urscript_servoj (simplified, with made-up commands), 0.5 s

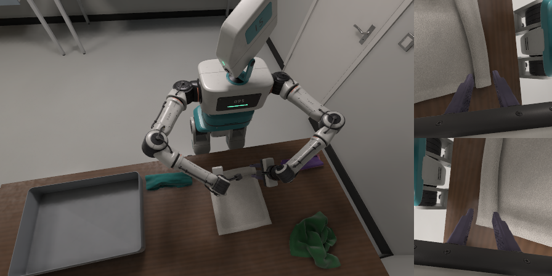R joints 99 31 -114 91 125 -78 -39, 381 -116 878, -43 16 -89, 90 1 -44, 43. L joints 97 26 -112 90 125 -77 -34, 378 80 878, -43 -16 -89, -90 0 44, 43. Torso joints 348. Base. Camera 718 -305 1888, -49 15 -86, 19 98 6
right: servoj([1.7271, 0.5379, -1.9978, 1.5945, 2.1803, -1.3623, -0.6731])
right: rq_move(170)
left: servoj([1.6968, 0.4557, -1.9559, 1.5661, 2.1771, -1.3512, -0.5946])
left: rq_move(169)
set_torso([0.348])
set_base([0.000, 0.000, 0.0000])

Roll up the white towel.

right: servoj([1.8558, 0.6558, -2.0661, 1.9357, 1.9435, -1.1092, -0.4758])
right: rq_move(154)
left: servoj([1.8254, 0.5629, -2.0246, 1.9134, 1.9330, -1.0925, -0.3811])
left: rq_move(153)
set_torso([0.345])
set_base([0.000, 0.000, 0.0001])
